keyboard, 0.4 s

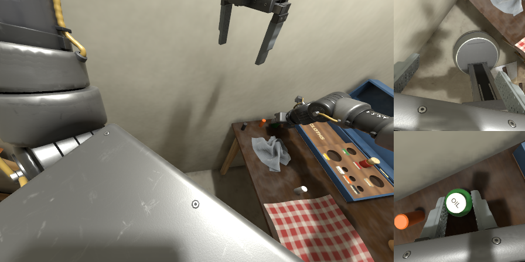R 434 551 446, 4 87 50, 100 0 -9, 35. L 101 137 333, 0 100 0, 58 0 -82, 110. Head 35 55. Camera 590, 0 82 57, 100 0 0

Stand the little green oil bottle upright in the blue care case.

R> r9 s1 x5
